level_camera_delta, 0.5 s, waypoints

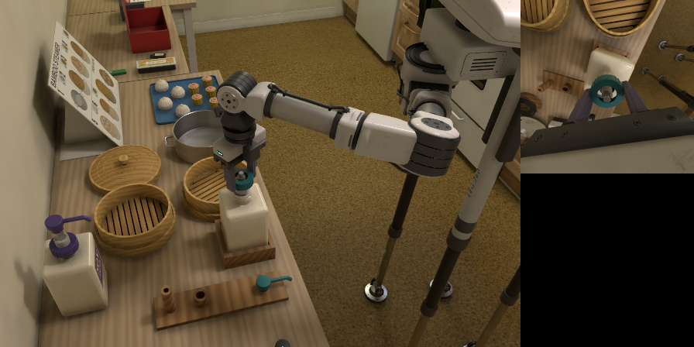R -44 715 776, 0 100 0, 69 0 72, 53. Base. Camera 1745, 0 67 74, 100 0 0

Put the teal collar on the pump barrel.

R500522500500500500495
